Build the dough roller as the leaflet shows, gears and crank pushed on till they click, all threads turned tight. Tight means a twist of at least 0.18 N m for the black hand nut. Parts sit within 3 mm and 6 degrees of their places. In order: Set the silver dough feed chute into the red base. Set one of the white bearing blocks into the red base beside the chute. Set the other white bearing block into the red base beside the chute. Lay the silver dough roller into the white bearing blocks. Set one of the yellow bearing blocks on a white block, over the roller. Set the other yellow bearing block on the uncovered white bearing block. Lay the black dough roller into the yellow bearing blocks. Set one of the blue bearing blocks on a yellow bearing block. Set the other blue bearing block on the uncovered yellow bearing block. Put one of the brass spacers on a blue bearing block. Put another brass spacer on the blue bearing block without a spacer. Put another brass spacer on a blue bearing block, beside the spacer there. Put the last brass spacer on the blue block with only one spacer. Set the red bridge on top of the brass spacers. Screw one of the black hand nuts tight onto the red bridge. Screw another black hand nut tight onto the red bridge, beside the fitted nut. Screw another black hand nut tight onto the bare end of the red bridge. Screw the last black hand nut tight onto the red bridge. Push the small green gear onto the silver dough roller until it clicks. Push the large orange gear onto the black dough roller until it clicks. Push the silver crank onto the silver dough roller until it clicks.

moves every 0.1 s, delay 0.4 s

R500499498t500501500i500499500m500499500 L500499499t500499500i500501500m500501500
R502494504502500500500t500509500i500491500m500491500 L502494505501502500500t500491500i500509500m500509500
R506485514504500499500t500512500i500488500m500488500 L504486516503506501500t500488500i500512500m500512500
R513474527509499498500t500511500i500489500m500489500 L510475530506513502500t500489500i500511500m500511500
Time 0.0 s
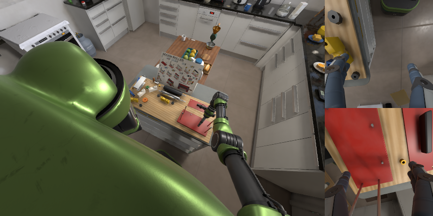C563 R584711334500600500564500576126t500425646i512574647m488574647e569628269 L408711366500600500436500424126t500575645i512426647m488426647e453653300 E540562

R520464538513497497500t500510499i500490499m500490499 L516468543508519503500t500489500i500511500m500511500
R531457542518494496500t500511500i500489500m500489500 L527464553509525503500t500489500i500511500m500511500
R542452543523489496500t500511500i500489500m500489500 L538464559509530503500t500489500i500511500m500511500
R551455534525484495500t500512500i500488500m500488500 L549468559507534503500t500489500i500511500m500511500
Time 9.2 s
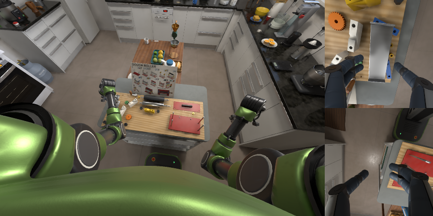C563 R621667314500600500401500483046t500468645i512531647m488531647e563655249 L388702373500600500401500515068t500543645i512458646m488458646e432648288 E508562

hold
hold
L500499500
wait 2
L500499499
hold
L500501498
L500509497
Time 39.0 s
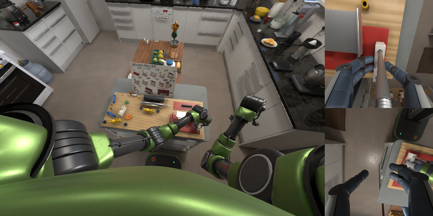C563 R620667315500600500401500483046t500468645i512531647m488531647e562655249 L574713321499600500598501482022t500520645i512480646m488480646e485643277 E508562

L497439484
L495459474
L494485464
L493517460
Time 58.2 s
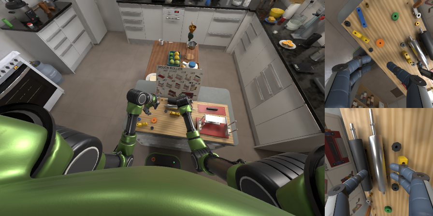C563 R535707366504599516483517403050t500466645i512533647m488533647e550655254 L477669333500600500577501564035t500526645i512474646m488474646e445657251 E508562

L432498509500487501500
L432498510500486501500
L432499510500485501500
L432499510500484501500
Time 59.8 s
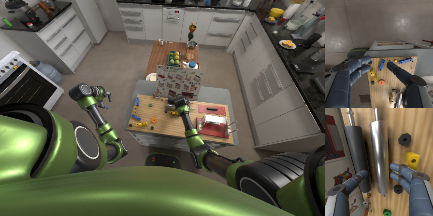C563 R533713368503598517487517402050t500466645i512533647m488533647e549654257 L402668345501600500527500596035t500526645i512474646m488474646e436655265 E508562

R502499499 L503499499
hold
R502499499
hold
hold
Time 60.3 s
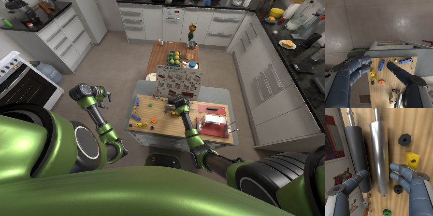C563 R533713368503598517487517402050t500466645i512533647m488533647e549654257 L402668345500600500527500596035t500526645i512474646m488474646e436655265 E508562

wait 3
R502510498
R504520497
R504528497
R503527498
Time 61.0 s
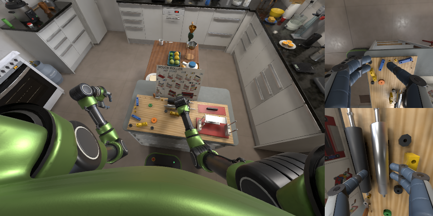C563 R533713368503598517487517402050t500466645i512533647m488533647e549654257 L402668345500600500527500596035t500526645i512474646m488474646e436655265 E508562

R501518499
R501509499
hold
hold
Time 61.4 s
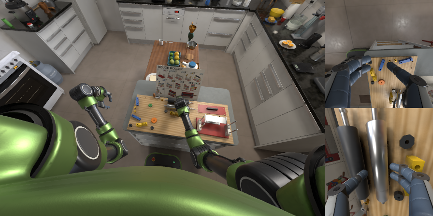C563 R534720368503599517487517402050t500466645i512533647m488533647e549654258 L402668345500600500527500596035t500526645i512474646m488474646e436655265 E508562

hold
R501500499t500505500i500495500m500495500
hold
Rt500505500i500495500m500495500
Rt500505500i500495500m500495500
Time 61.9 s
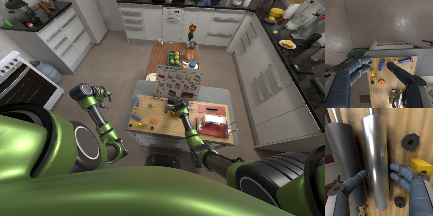C563 R534723368503598517486517402050t500466645i512533647m488533647e549654258 L402668345500600500527500596035t500526645i512474646m488474646e436655265 E508562

Rt500505500i500495500m500495500
Rt500506499i500495499m500495499
Rt500519493i500485495m500485495
R500498499t500532485i500475490m500475490
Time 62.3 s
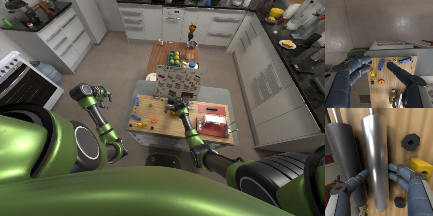C563 R534723368503598517486517402040t500471646i512528647m488528647e549654258 L402668345500600500527500596035t500526645i512474646m488474646e436655265 E508562

R500492499t500535482i500472489m500472489
R500483498t500535483i500471489m500471489
R500473498 L501499498
R500468499t500533484
R500468499
R501475499
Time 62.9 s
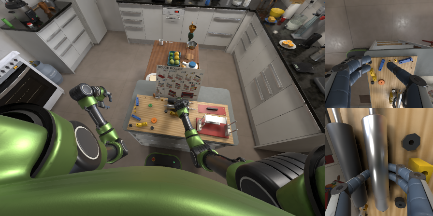C563 R534723368503599517486517402035t500474644i512526646m488526646e549654258 L402668345500600500527500596035t500526645i512474646m488474646e436655264 E508562

R501484499
hold
hold
hold
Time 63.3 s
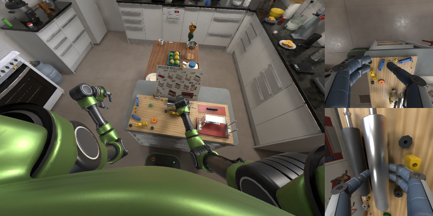C563 R534714368503598517486517402035t500475644i512526646m488526646e550654257 L402668345500600500527500596035t500526645i512474646m488474646e436655265 E508562

B500501500
B500508500
B499521500
B499535500
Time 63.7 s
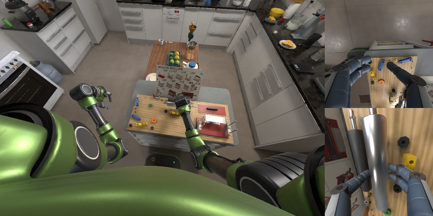C563 R534711368503599517487517402035t500475644i512526646m488526646e550654256 L402668345500600500527500596035t500526645i512474646m488474646e436655264 E508562

B499546500
B499551500
B499550500
B499543500
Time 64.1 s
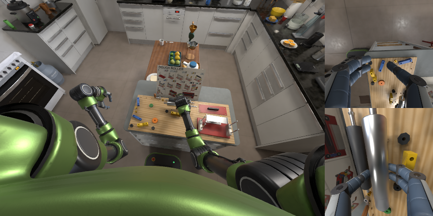C563 R532711368502599517486517402035t500475644i512526646m488526646e548654257 L401667345499600500527500596035t500526645i512474646m488474646e435655265 E508562

B499530500
B499514500
hold
hold
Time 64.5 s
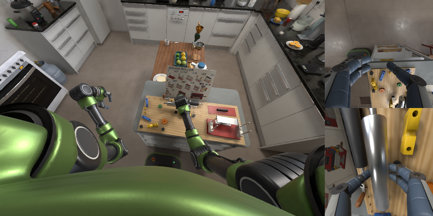C563 R535711368503598517487517402035t500475644i512526646m488526646e554654256 L403668345501600500527500596035t500526645i512474646m488474646e441655264 E508562

hold
hold
hold
hold
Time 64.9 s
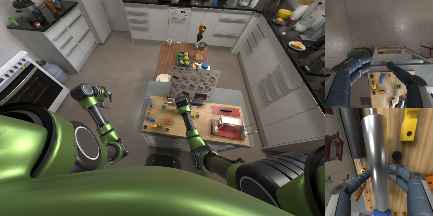C563 R536711367503598517486517402035t500475644i512526646m488526646e551654256 L404667345500600500527500596035t500526645i512474646m488474646e438655264 E508562

hold
hold
hold
hold
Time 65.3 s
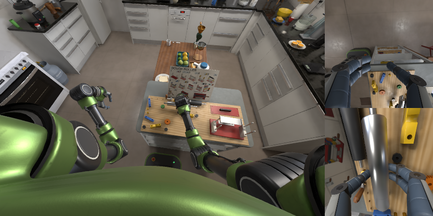C563 R534711368503599517486517402035t500475644i512526646m488526646e549654256 L402668345500600500527500596035t500526645i512474646m488474646e436655264 E508562

hold
hold
R506494500499504501500
R514490501498509501500
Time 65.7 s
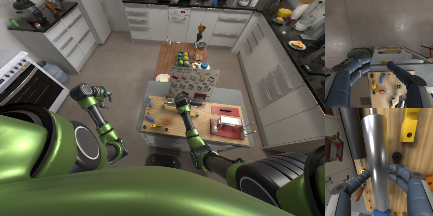C563 R534711368503598517486517402035t500475644i512526646m488526646e550654257 L402668345500600500527500596035t500526645i512474646m488474646e436655265 E508562

R525485503496515502500
R532482504494518503500
R536480504493521503500
R538480503493522503500
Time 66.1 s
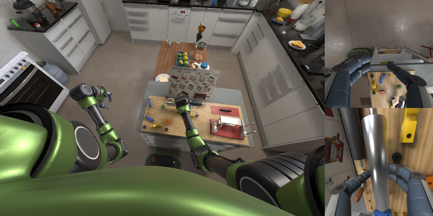C563 R535710368503599516484517403035t500475644i512526646m488526646e550654257 L402668345500600500527500596035t500526645i512474646m488474646e437655264 E508562

R538480502493523503500
R539480501493523503500
R539480500493523504500
R539481499494523504500 L501499498
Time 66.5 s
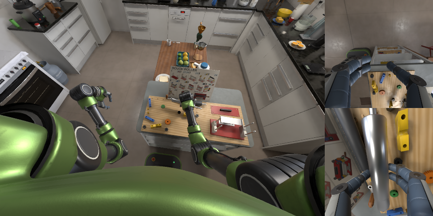C563 R545705369502600509463509407035t500475644i512526646m488526646e550653261 L402668345500600500527500596035t500526645i512474646m488474646e436655265 E508562

R539481498494523505500
R539482497495522505500
R538483496495522506500t500533485i500470488m500470488
R538483495496522506500
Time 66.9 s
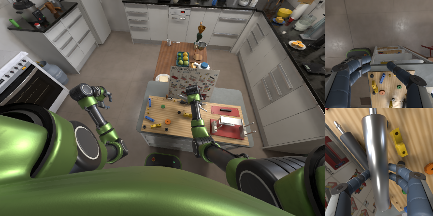C563 R558699370499600501439500420035t500475644i512526646m488526646e552651268 L402668345500600500527500596035t500526645i512474646m488474646e436655264 E508562

R538484494496523506500
R538484493496523506500
R537485492496523507500
R537485492496522507500
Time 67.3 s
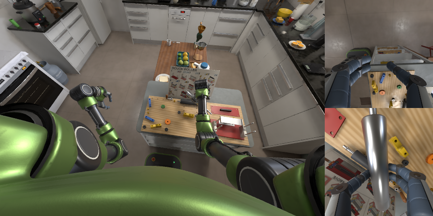C563 R571693369492600496421491439035t500475644i512526646m488526646e556649274 L402668345500600500527500596035t500526645i512474646m488474646e436655264 E508562

R537486491497522507500
R536486490498523507500
R535487488499523507500
R535487488499523507500
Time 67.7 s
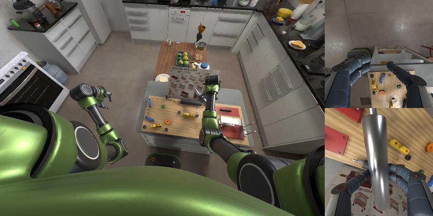C563 R584689367482598495409481464035t500475644i512526646m488526646e561646279 L402668345500600500527500596035t500526645i512474646m488474646e436655264 E508562

R534488487500522507500
R533489486501522508500
R532489486501522508500
R531489485501523508500
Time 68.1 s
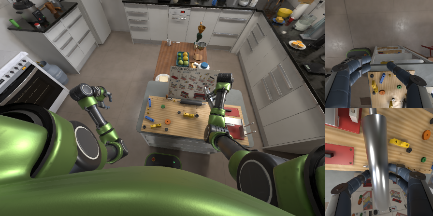C563 R596685364473596499404473490035t500475644i512526646m488526646e568644281 L402668345500600500527500596035t500526645i512474646m488474646e436655264 E508562

R531490485501523507500
R529491484501523507500
R529491483502522507500
R527491482503522507500
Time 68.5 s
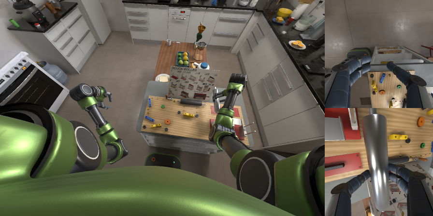C563 R607681360464593507408464515035t500475644i512526646m488526646e574642281 L402668345500600500527500596035t500526645i512474646m488474646e436655264 E508562

R526492481504522507500
R524493481505523506500
R523494481506523506500
R522494481506523505500
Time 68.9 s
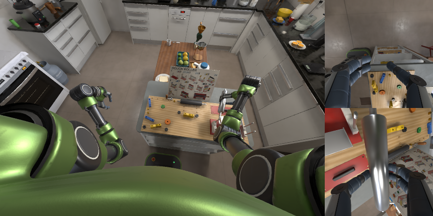C563 R617679355460590519419456538035t500475644i512526646m488526646e580642279 L402668345500600500527500596035t500526645i512474646m488474646e436655264 E508562

R520495481507522504500
R519495481507522504500
R517495480508522503500
R516496479508522504500
